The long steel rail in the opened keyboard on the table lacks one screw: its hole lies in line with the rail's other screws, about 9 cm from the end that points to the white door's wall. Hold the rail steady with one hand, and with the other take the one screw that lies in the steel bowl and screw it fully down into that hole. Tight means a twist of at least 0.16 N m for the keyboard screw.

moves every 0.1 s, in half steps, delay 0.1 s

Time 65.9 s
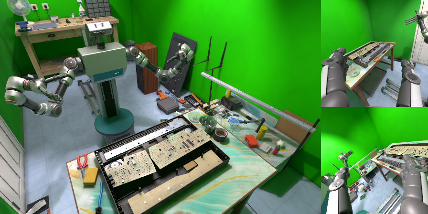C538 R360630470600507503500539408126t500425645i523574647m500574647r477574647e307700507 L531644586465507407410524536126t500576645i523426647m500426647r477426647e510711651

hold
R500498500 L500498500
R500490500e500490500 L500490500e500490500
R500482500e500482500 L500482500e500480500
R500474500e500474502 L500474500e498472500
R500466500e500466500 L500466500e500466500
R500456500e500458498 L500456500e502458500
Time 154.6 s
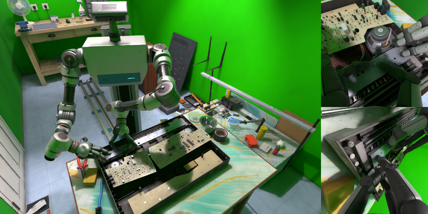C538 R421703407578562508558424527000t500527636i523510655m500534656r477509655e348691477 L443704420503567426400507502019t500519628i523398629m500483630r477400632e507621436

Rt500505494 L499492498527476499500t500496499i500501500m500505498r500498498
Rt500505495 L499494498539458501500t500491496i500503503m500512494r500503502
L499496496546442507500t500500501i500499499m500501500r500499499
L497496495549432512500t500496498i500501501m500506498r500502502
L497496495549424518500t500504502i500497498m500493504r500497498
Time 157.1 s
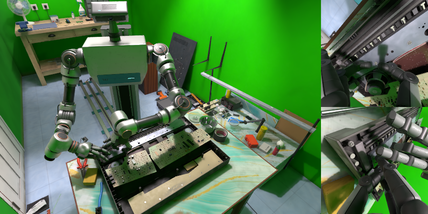C538 R421703407578562508558424527000t500526636i523510656m500534656r477509655e348691477 L442705420488599502597512481013t500516629i523397629m500486630r477397629e526650450

hold
Rt500506496 L502502499
Ri500486495
Rm500488498 L502502499
Rm500488499
Rt500505495i500485495
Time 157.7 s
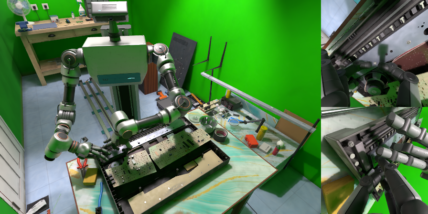C538 R421703407578562508558424527000t500527636i523510655m500535655r477509655e348691477 L442705420488599502597512481013t500516629i523397629m500486630r477397629e526650450

hold
Rt500505495 Lt500496500m500502500
Ri500484495 Lt500494500m500504500
Lm500504500
Lt500496500m500504500
Lt500496500m500504500
Lt500501500m500504500
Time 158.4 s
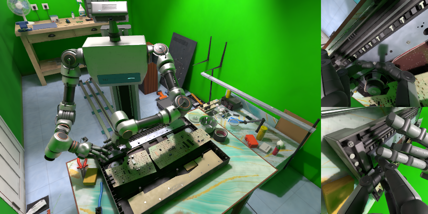C538 R421703407578562508558424527000t500527635i523509655m500534655r477509655e348691477 L442705420488599502597512481002t500511629i523397629m500491630r477397629e526650450

Lm500505501
Lt500500499m500501500
Rt500505496 Lt500493496i500502502m500509494r500502501
Rm500487499 Lt500486491i500505504m500518485r500505504
Ri500484496 Lt500482487i500507506m500524479r500506505
Li500506505m500525479r500506505
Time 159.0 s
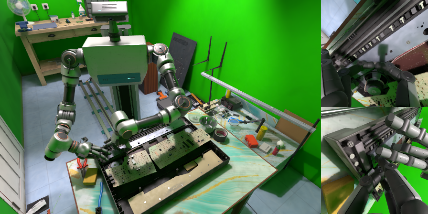C538 R421703407578562508558424527000t500527636i523509655m500534655r477509655e348691477 L442705420488599502597512481001t500511629i523400632m500492631r477401632e526650450

Rt500505495 Lt500482487i500506505m500526478r500506505
Ri500483495 Li500506505r500507505
Ri500481494m500488500 Li500507505r500507505
Ri500481493 L500500498502506500500r500507504
L500502498502536500500r500507504
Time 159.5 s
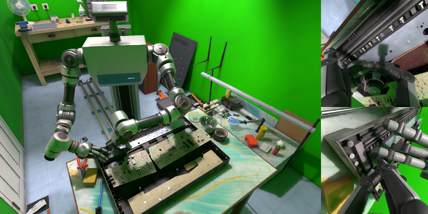C538 R421703407578562508558423527000t500526635i523508656m500535656r477509655e348691477 L442705420488599502597512479000t500510629i523410639m500492631r477411640e526650450

Ri500482494 L499502498500570500500i500503502r500506503
Ri500486495m500488499 L499502498500584500500r500506503
Ri500488496 L500502500500586500500r500506503
L500502500500588500500
L500502500500588500500r500504502
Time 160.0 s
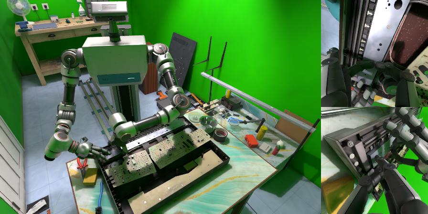C538 R421703407578562508558423527000t500526636i523509656m500534656r477509655e348691477 L442705420493599510557512419000t500510629i523413641m500492631r477420644e523645447

Rt500506496i500486495m500488499 L499502498500588500500
L499502498500588500500
Rm500488498 L500502500500588500500
Rm500488499 L500502500500588500500
Rt500505495 L500502500500588500500
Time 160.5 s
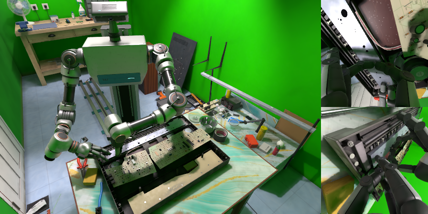C538 R421703407578562508558424527000t500527636i523509655m500534655r477509655e348691477 L442705420501599512487512402000t500510629i523413641m500492631r477422645e519641444

Ri500485495 L500502500500588500500
L500502498500588500500
Rt500505495i500484495 L500502498500586500500
Rm500488500 L500502498500586500500
Rt500506494m500488500 L500502500500582500500
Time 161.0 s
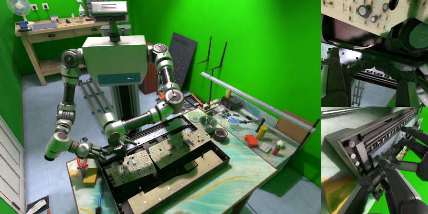C538 R421703407578562507558424527000t500526636i523511655m500533656r477509655e347691477 L443705420510599506414512450000t500510630i523413641m500492631r477422645e515635441

Ri500483495m500488500 L500502500500552498500
Rm500488500
L500502498
Rm500488499
Rm500486498 Lt500486490m500521484
Rm500488499 L500502498500502502500t500495497m500508496r500501500
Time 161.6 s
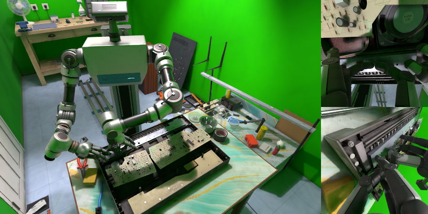C538 R421703407578562508558424527000t500526636i523509655m500534656r477509655e348691477 L443705420512599504405513470000t500510630i523413641m500492631r477421645e514633440

Rt500506495 Lt500501500m500499500r500499500
Lt500502500r500500501
Rm500488499 Lt500502500m500497500r500501500
Lt500503500m500497500r500501500
Lt500506500i500497498m500494500r500499499
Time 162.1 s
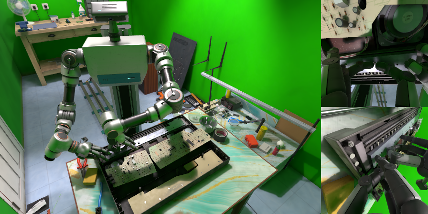C538 R421703407578562508558424527000t500526636i523509655m500534656r477509655e348691477 L443705420512599504405512471004t500512630i523413641m500490631r477420644e515634440

Li500492494r500488493
Lr500487492
Rt500506496m500488498 Lt500501499i500492494r500485490
Li500491493r500488491
Li500492494m500500499r500491493
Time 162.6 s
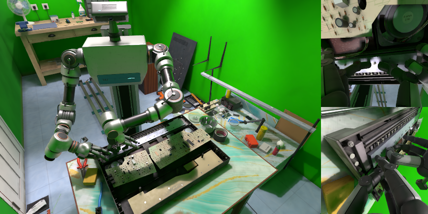C538 R421703407578562508558424527000t500526636i523509655m500534655r477509655e348691477 L443705420511599503405512471013t500516629i523403634m500485631r477404634e515634440

Rm500488499 Lr500494495
Rt500505495
Li500498498
Rm500487500 L498500500500492500500
L499498498500458500500
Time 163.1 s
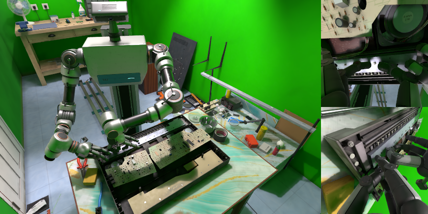C538 R421703407578562508558424527000t500527635i523509655m500534655r477509655e348691477 L443705420511599504406512469013t500516629i523399631m500486630r477398629e515634440

L500496498500420500500
L500494498500402500500
Rt500506494m500487499 L501496494502398500500
Rt500506494m500488500 L500500498502400500500
Ri500484495 L500500498502400500500
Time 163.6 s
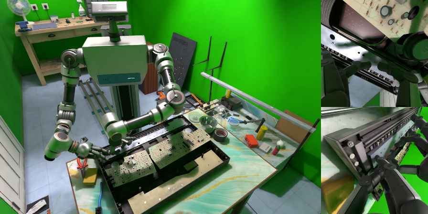C538 R421703407578562508558423527000t500526636i523509655m500534656r477509655e348691477 L442704420504599511462511408012t500516628i523399631m500486630r477398629e518638442

Rm500489499 L500500498502400500500
Rm500488499 L500500498500400498500
Rm500487498 L500502500500400498500
Rt500506495m500489499 L500502500500400500500
Rm500489499 L500502500500400500500
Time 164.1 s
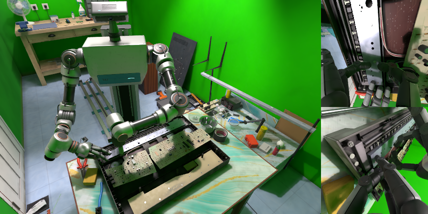C538 R421703407578562508558423527000t500526636i523509655m500533656r477509655e348691477 L442704420494599510552512416012t500516628i523399631m500486630r477398629e523644446

Rm500489499 L500502498500400500500
Rt500505496 L502506499500400500500
Ri500485495 L500508500500406500500
L500506500500442500500
L500504498500480500500
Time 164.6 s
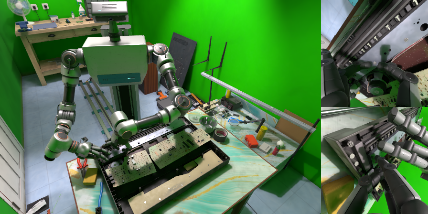C538 R421703407578562508558423527000t500526636i523509655m500533656r477509655e348691477 L442705420489599502597512478012t500516628i523399631m500486630r477398629e526648449

Rt500505496
hold
hold
Lt500496500i500498498m500505500
Rt500505495m500489500
Ri500486496 Lt500496500
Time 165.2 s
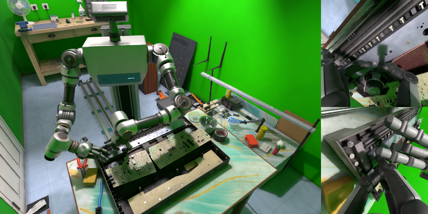C538 R421703407578562508558423527000t500526636i523509655m500534656r477509655e348691477 L442705420489599502598512481007t500514629i523400631m500489630r477398629e526649450

Lt500496500m500505500
Lm500505500
Lt500497500m500505500
Rt500505496 Lt500501500m500501500
Rm500489499 Lt500495496i500499499m500510493r500502502
Ri500486496 Lt500488491i500502502m500519485r500504504
Rt500507494 Lt500484487i500505504m500525478r500506505
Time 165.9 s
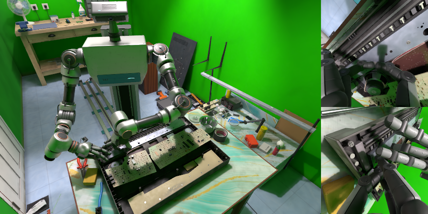C538 R421703407578562508558424527000t500525636i523509656m500533656r477509655e348691477 L442705420489599502598512481000t500511628i523401632m500493631r477399631e526649450

Rt500507495i500487496m500489499 L500500498500522500500t500484489i500507505m500525479r500506505
Ri500486495 L500500498500562500500t500484488i500507505m500526478r500506505
L500502498500590500500i500507505r500507505
L500502498500600500500t500484488i500507504
Rm500488498 L499502498502600500500i500507504r500506504
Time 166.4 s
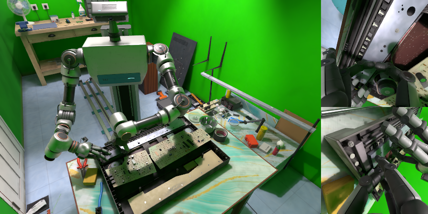C538 R421703407578562508558424527000t500526636i523509655m500534656r477509655e348691477 L442705420491599508570512430000t500510628i523411639m500493631r477409638e524645447

L499502498500600500500i500505503r500506504
Rt500506496 L499502498500600500500i500506503r500506504
Rt500505496m500488499 L499502498500600500500
L499502498500600500500
Rt500505495i500486496 L500502498500600500500i500504502r500500499
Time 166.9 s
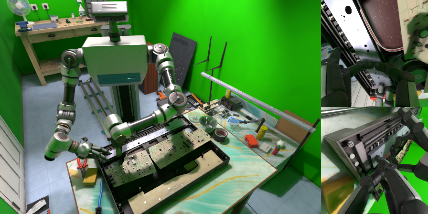C538 R421703407578562507558424527000t500527635i523509655m500534655r477509655e348691477 L442705420502599512485512402000t500510628i523419644m500492631r477416643e519640443

Rm500487500 L500502500500602500500
L498502500500602500500i500503501r500501500
Rm500487500 L498502500500600500500r500504502
Rt500505495 L498502500500600500500r500506503
Rt500506494m500488500 L498502500500578500500
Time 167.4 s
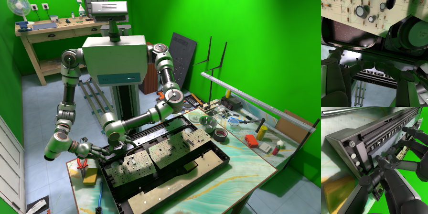C538 R421703407578562508558424527000t500526636i523510656m500534656r477509655e347691477 L443705420511599505411512455000t500510628i523422645m500492631r477419644e515634440

R502508500m500488499 L498502500500538500500
Rm500488499
L500502498
Rt500506495
Ri500485495 Lt500492494m500515490r500501501
Lt500499500m500501500r500499500
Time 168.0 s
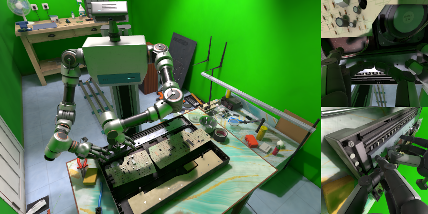C538 R421703407578562508558424527000t500526636i523509656m500534656r477509655e348691477 L443705420512599504405512470000t500510628i523422645m500492631r477420644e515633440

Lt500501500m500499500r500501500
Rm500488499 Lt500502500m500498500r500501500
Lt500503500m500497500
Rt500506496m500488498 Lt500504500m500496500
Lt500505500i500490495m500494500r500492496
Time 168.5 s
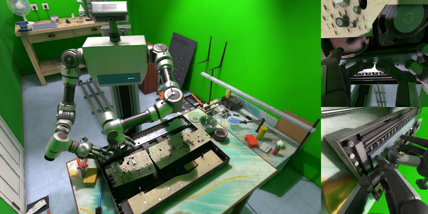C538 R421703407578562508558423527000t500526636i523509655m500533656r477509655e348691477 L443705420511599503405512470005t500512629i523422645m500490631r477419644e515633440

Li500486492r500490494
Rm500488499 Li500486492r500484490
Rt500505495 Li500487491r500486490
L498498500500478500500i500490493r500489492
Rm500488500 L499496498502438500500i500492494r500494495
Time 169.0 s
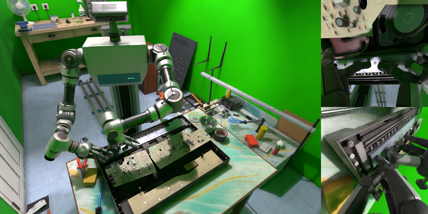C538 R421703407578562508558423527000t500527635i523509655m500534655r477509655e348691477 L443705420511599504407512464013t500516628i523404634m500485631r477401632e515633440

Rt500505495 L500496498502410500500i500495496
Ri500485496m500487500 L501494494500400500500i500496497r500499499
Rt500506494m500487500 L501498496502398499500r500497498
Rm500488500 L500500498502398499500
L500500498500400500500r500498498
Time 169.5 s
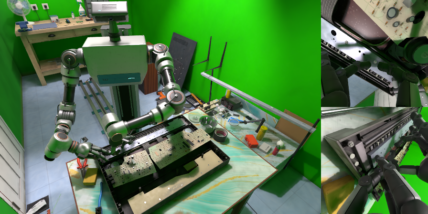C538 R421703407578562508558423527000t500525636i523509656m500534656r477509655e348691477 L442704420503599512471512405013t500516628i523398629m500485631r477398630e518638442

Ri500487496m500489499 L500502500500400500500
Rm500488499 L500500500500400500500
Rm500487498 L500500500500400500500
Rm500488499 L500502498500400500500
Rt500506495i500486495m500489499 L500504498500400500500
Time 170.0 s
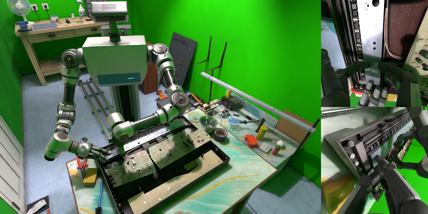C538 R421703407578562508558423527000t500526636i523510656m500533656r477509655e348691477 L442704420493599509560512421013t500516628i523398629m500485631r477397629e523643446

Rm500489499 L502504499500400500500
L500506500500400500500
Rt500506496 L500508500500422500500
L500506500500462500500
Rt500505496i500485495
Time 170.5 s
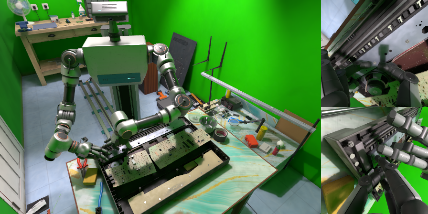C538 R421703407578562508558424527000t500526636i523509655m500534656r477509655e348691477 L442705420488599502598512482013t500516628i523398629m500485631r477397629e526648449

hold
hold
L500502498502502507500t500495500m500506499
Ri500484495 L500502498503502513500
Rm500488499 L500500498501500511500
Lt500496500m500505500
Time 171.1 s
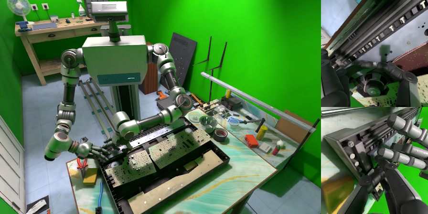C538 R421703407578562508558423527000t500526636i523509655m500534656r477509655e348691477 L442705420483598503597517481005t500513629i523398629m500490630r477397629e529649451

Lm500504500
Ri500485496 Lt500497500m500504500
Lt500501500m500501500
Lt500495496i500502502m500510493r500503503
Rm500488500 Lt500489491i500506505m500519485r500506505
